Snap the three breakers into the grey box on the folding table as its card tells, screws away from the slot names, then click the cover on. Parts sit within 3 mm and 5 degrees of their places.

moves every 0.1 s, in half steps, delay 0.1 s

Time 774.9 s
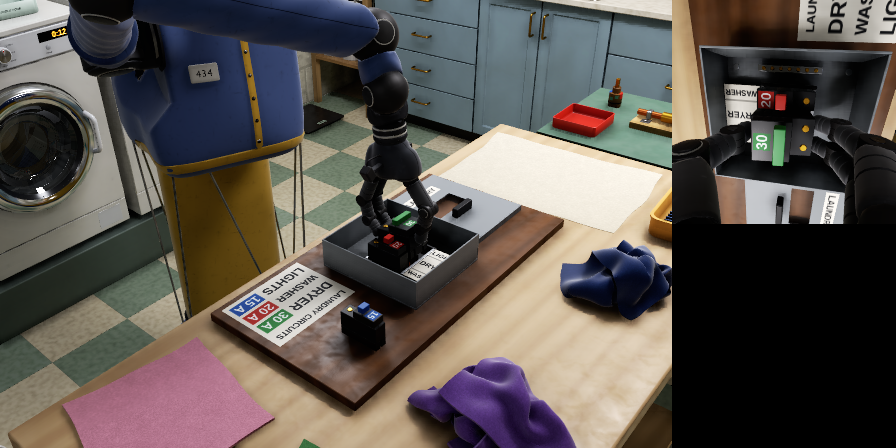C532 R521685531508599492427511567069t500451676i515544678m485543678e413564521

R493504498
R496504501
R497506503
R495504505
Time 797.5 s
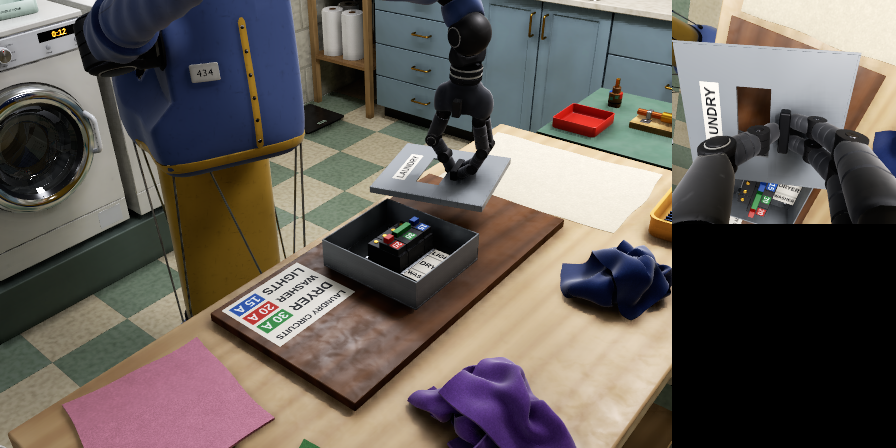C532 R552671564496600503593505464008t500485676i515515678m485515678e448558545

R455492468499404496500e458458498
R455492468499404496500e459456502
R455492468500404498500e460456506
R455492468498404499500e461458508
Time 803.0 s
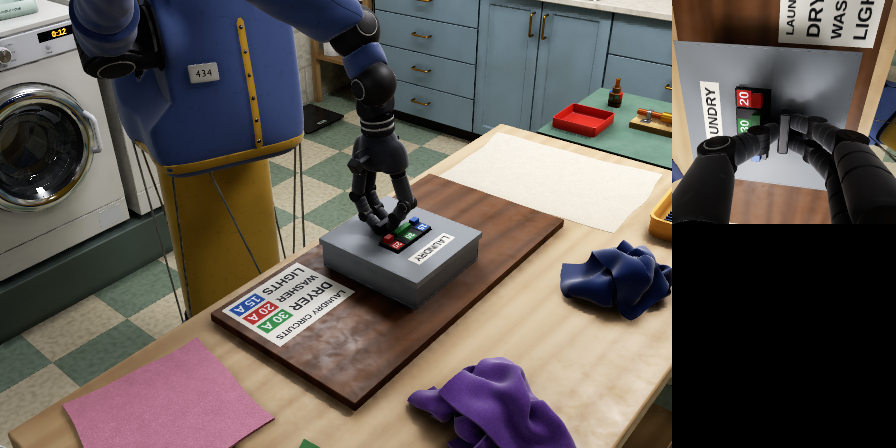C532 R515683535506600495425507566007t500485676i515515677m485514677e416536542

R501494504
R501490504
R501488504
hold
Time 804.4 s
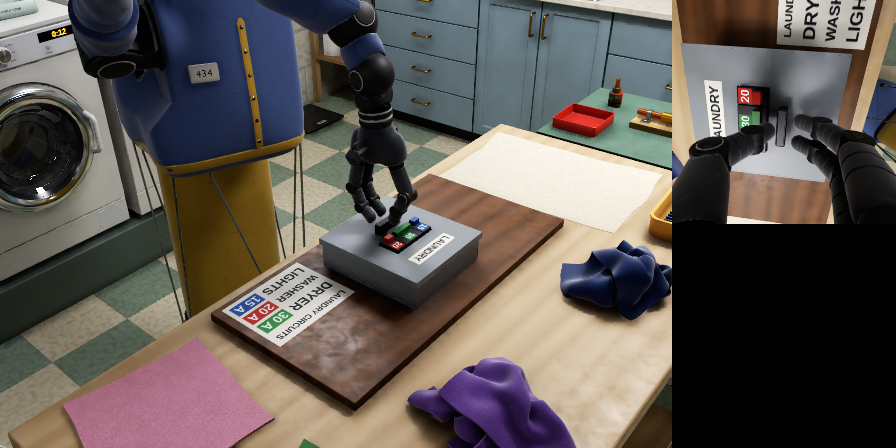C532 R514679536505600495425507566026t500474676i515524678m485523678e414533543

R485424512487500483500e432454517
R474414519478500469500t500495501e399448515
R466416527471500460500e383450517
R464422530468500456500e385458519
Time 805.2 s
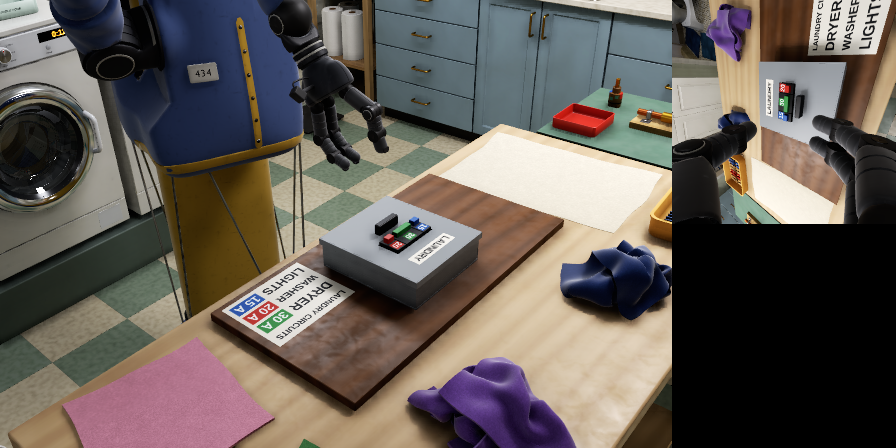C532 R505649543546582467439557556069t500453677i515545678m485545678e379515552

Re491504496
hold
hold
hold
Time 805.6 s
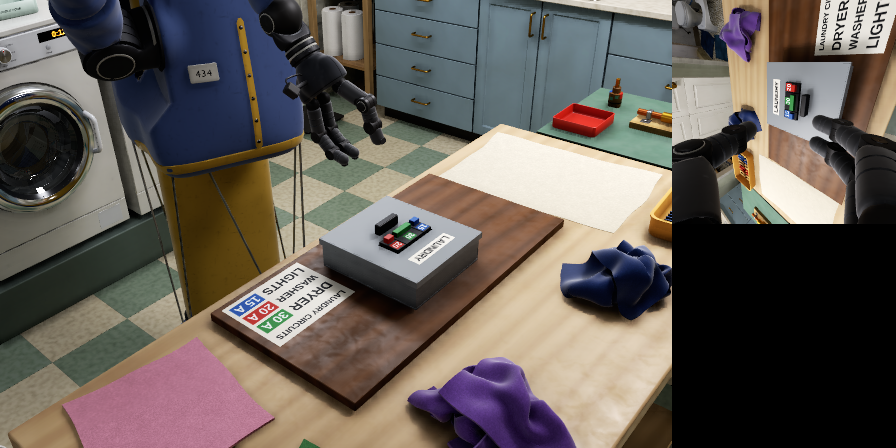C532 R504647543549579465442560554069t500453677i515545678m485545678e376514553

hold
hold
hold
hold
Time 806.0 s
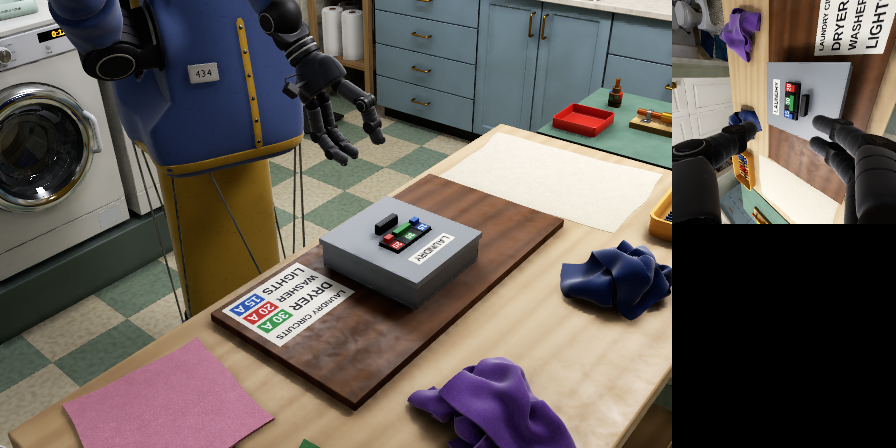C532 R504647543549579465442560554069t500453677i515545678m485545678e376514553

hold
hold
hold
hold
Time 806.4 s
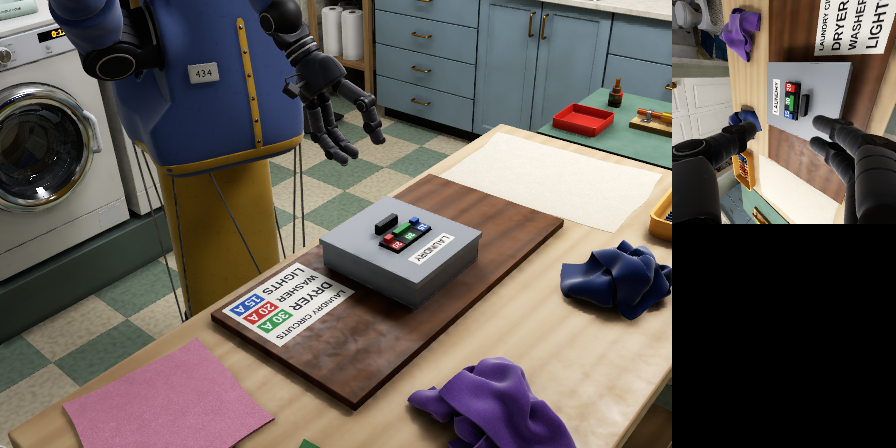C532 R504647543549579465442560554069t500453677i515545678m485545678e376514553

done
